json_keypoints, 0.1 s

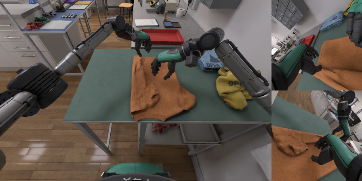R 489 -112 976, 4 6 -100, 54 84 7, 34, tips 15 22 124, 21 72 126, 4 72 125, -13 72 122, -28 74 110. L 666 -47 981, 13 -17 -98, -56 80 -22, 35, tips 15 -22 124, 21 -71 126, 4 -72 125, -13 -72 122, -28 -74 110. Base. Head 0 45. Camera 125 -1 1314, 63 0 -78, 0 -100 0
{"right": {"points": [485.0, -119.1, 1096.1, 474.8, -134.9, 974.6, 504.1, -89.5, 978.3], "thumb": [14.9, 22.4, 124.4], "index": [21.1, 71.6, 125.8], "middle": [4.2, 71.5, 125.2], "ring": [-12.6, 72.0, 121.6], "little": [-28.0, 74.1, 109.6]}, "left": {"points": [650.1, -26.2, 1098.1, 650.3, -25.4, 975.0, 680.9, -68.9, 986.9], "thumb": [14.7, -22.1, 124.2], "index": [20.9, -71.4, 125.7], "middle": [3.7, -71.9, 125.1], "ring": [-12.6, -72.4, 121.9], "little": [-27.5, -74.3, 109.6]}, "base": [0.0, 0.0, 0.000], "head": [0.000, 0.785]}

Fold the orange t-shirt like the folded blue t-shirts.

{"right": {"points": [521.2, -142.7, 1105.5, 511.0, -157.4, 983.0, 545.1, -108.3, 989.1], "thumb": [14.9, 19.2, 124.4], "index": [21.1, 74.5, 125.8], "middle": [4.2, 74.4, 125.2], "ring": [-12.6, 74.9, 121.6], "little": [-28.0, 77.2, 109.5]}, "left": {"points": [606.8, -13.6, 1114.1, 604.5, -8.5, 990.5, 636.9, -57.4, 1002.4], "thumb": [14.8, -19.4, 124.3], "index": [20.9, -74.3, 125.7], "middle": [3.7, -74.2, 125.0], "ring": [-12.5, -74.7, 121.8], "little": [-27.5, -77.3, 109.5]}, "base": [0.1, -0.1, 0.000], "head": [0.000, 0.784]}
